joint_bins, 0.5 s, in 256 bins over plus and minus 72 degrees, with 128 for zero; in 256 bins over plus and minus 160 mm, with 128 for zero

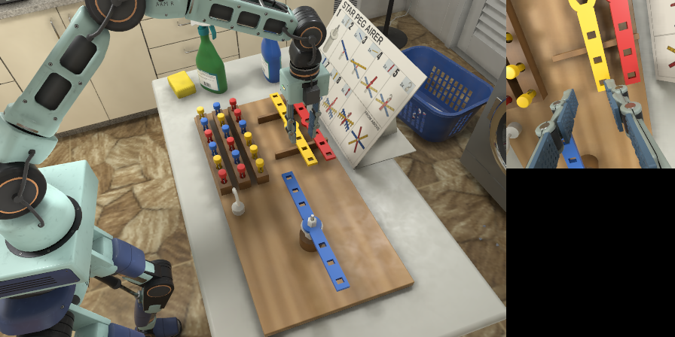R joints -34 51 -32 71 27 65 84, 613 174 145, -1 0 -100, 99 13 -1, 40. Torso joints 398. Base. Camera 419 -509 843, 6 65 -76, 98 -18 -8

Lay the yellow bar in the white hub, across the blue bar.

123 143 130 112 132 128 139 73 127 128 128 128
